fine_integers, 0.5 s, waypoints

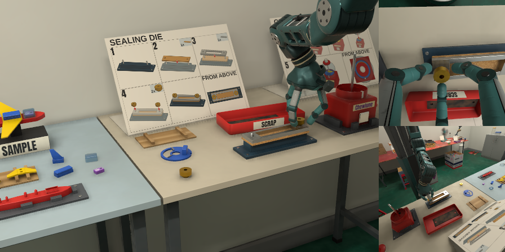R 400 -280 66, 9 6 -99, 84 53 11, 40, tips 0 -29 152, 25 14 153, -24 14 152. Base. Camera -125 799 517, 60 -71 -37, -77 -64 -4
39959,-27997,6647,14915,27033,1469,4030,0,-2874,15235,2478,1431,15280,-2424,1399,15247,0,0,0

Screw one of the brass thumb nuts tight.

39981,-27912,6580,-1280,31418,1675,4013,0,-2880,15170,2492,1381,15285,-2432,1431,15256,2,0,-1
